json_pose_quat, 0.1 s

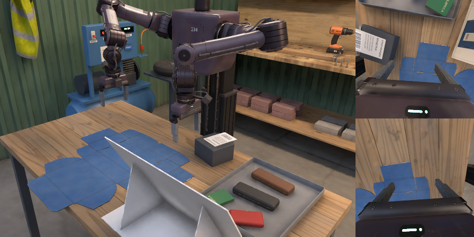R 450 -167 155, 0 -5 -100, -100 4 0, 110. L 445 289 155, 0 5 -100, 100 6 1, 110. Base. Camera 1174 979 666, -64 -65 -41, -71 70 1
{"right": {"position": [0.450, -0.167, 0.155], "rotation": [0.018, 0.691, -0.722, 0.018], "gripper": 0.110}, "left": {"position": [0.445, 0.289, 0.155], "rotation": [0.017, -0.685, -0.729, -0.020], "gripper": 0.110}, "base": [0.000, 0.000, 0.000]}

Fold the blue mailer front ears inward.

{"right": {"position": [0.451, -0.167, 0.133], "rotation": [0.019, 0.690, -0.723, 0.018], "gripper": 0.070}, "left": {"position": [0.446, 0.290, 0.133], "gripper": 0.070}}
